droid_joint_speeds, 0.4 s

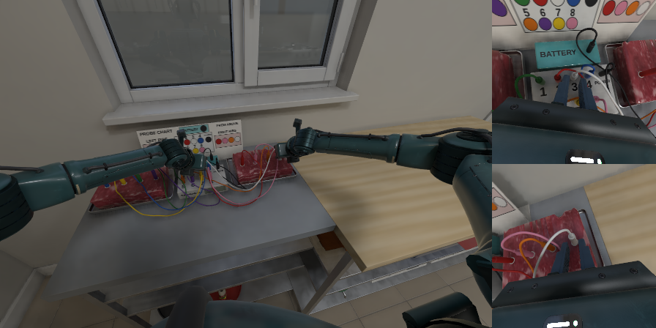R joints 84 51 -101 89 45 -47 65, 641 -307 90, 69 -6 -72, -8 -100 0, 19. L joints 83 16 -101 70 58 -45 50, 663 26 77, 61 -22 -76, -34 -94 0, 19. Torso joints 374. Base. Head -14 39. Camera 113 -21 513, 75 -19 -63, -25 -97 0

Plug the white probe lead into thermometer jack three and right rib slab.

[0.30, 0.50, 0.02, 0.91, 0.07, -0.45, 0.10, 0.83, 0.24, 0.44, 0.04, 0.86, -0.10, -0.36, 0.35, 0.83, 0.004, 0.000, 0.000, 0.000, 0.00, 0.00]
